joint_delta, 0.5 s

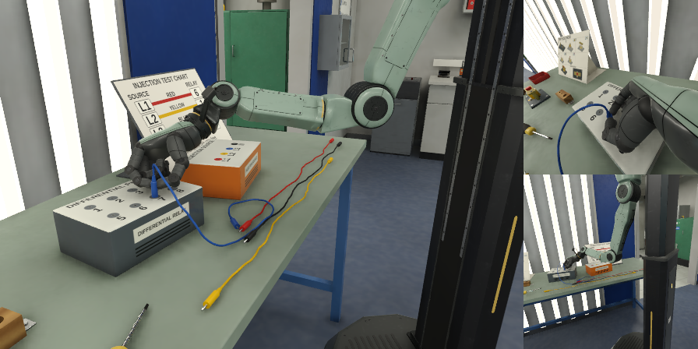R joints 0 15 84 36 -55 17, 709 160 106, 9 73 -68, 99 -15 -3, 0, tips 22 42 130, 25 68 130, 8 54 76, -14 52 68. Torso joints 754. Base. Camera 584 905 400, -11 -93 -34, -99 12 0

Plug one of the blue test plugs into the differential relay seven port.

R500499502500498502504t503496500i500503499m500499501r500500500 B500500500
